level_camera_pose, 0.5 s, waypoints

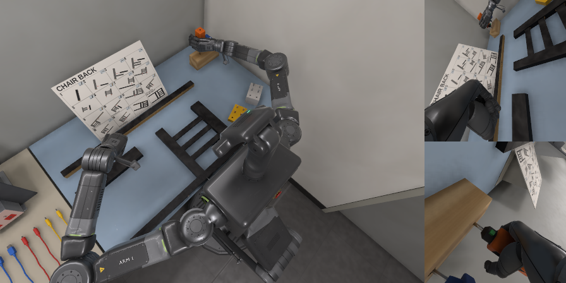R -36 786 1006, -50 10 86, -86 9 -51, 44, tips 15 16 125, 21 76 126, 4 75 125, -13 76 122, -27 78 109. L -317 778 314, -26 97 5, -17 0 -99, 0, tips 21 -44 80, 18 -47 124, 6 -43 75, -10 -40 66, -23 -39 60. Base. Camera 930, 6 90 43, 100 -7 0
R491697501450510586414509449044t500500500i500500500m500500500r500500500l500500500 L421695328474597505483500401000t500500500i500500500m500500500r500500500l500500500 B500500500

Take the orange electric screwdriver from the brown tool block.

R491697501450510586414509449026t499509500i500488500m500490500r500490500l500491500 Lt500499500
